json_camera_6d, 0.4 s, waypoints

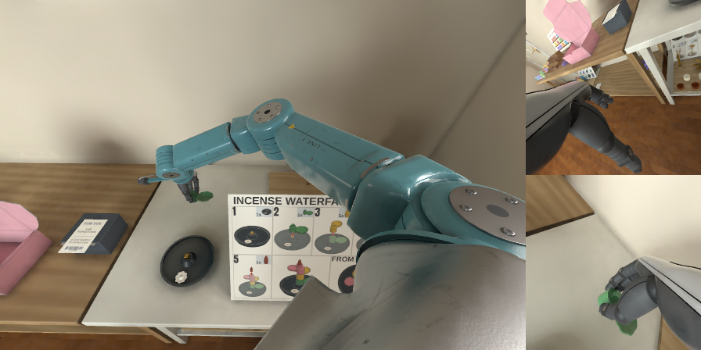R -244 73 689, 3 83 56, -5 -56 83, 22, tips 16 30 124, 24 66 125, 7 67 125. L -366 520 249, 4 77 63, 71 42 -56, 96, tips 15 12 123, 21 -106 124, 4 -106 125. Base. Head -45 42. Camera 619, 0 -75 -67
{"right": {"position": [-0.244, 0.073, 0.689], "rotation": [-0.998, 0.050, -0.028, -0.051, -0.560, 0.827], "gripper": 0.022, "thumb": [0.016, 0.030, 0.124], "index": [0.024, 0.066, 0.125], "middle": [0.007, 0.067, 0.125]}, "left": {"position": [-0.366, 0.520, 0.249], "rotation": [0.702, -0.472, 0.533, 0.711, 0.424, -0.562], "gripper": 0.096, "thumb": [0.015, 0.012, 0.123], "index": [0.021, -0.106, 0.124], "middle": [0.004, -0.106, 0.125]}, "base": [0.000, 0.000, 0.000], "head": [-0.791, 0.729]}

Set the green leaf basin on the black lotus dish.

{"right": {"position": [-0.243, 0.175, 0.584], "rotation": [-0.998, 0.070, 0.003, -0.044, -0.668, 0.743], "gripper": 0.007, "thumb": [0.017, 0.050, 0.117], "index": [0.022, 0.057, 0.123], "middle": [0.006, 0.054, 0.120]}, "left": {"position": [-0.366, 0.520, 0.249], "rotation": [0.702, -0.472, 0.533, 0.711, 0.424, -0.561], "gripper": 0.096, "thumb": [0.015, 0.012, 0.123], "index": [0.021, -0.106, 0.124], "middle": [0.004, -0.106, 0.125]}, "base": [0.000, 0.000, 0.000], "head": [-0.789, 0.729]}
